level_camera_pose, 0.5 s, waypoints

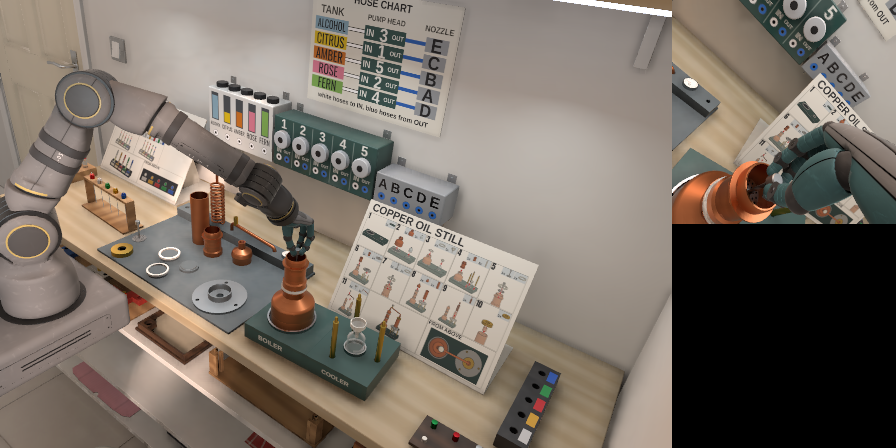R -30 595 928, 2 100 -1, 72 -1 70, 4, tips 13 31 104, 21 49 105, 5 46 106. Base. Camera 1590, 4 49 87, 100 -9 0
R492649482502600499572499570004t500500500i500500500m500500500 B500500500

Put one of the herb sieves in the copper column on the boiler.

R492649482502600499572499570000t500511496i498493497m500495498
